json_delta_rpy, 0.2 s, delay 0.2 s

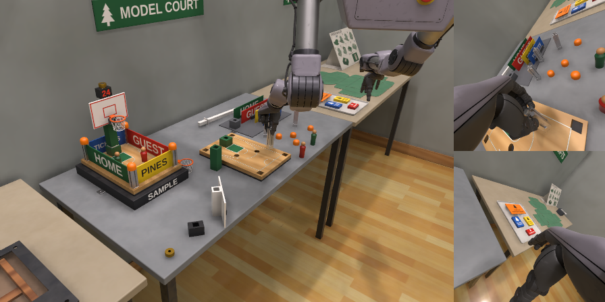R 618 -139 180, 0 0 -100, 100 0 0, 96, tips 15 -12 123, 26 105 124, 5 106 125, -16 106 122, -40 102 103. L 255 295 125, -8 -1 -100, -92 -39 8, 17, tips 15 -30 124, 22 -63 125, 5 -61 125, -12 -41 57, -27 -39 53. Base. Camera -1058 277 753, 86 13 -49, 16 -99 1

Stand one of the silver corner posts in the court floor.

{"left": {"position": {"x": -30.7, "y": 7.5, "z": 1.9}, "rotation": {"roll": 0.6, "pitch": 1.5, "yaw": 7.6}, "grip": 0.02, "ring": {"ring_x": -0.2, "ring_y": -1.6, "ring_z": -1.3}}}
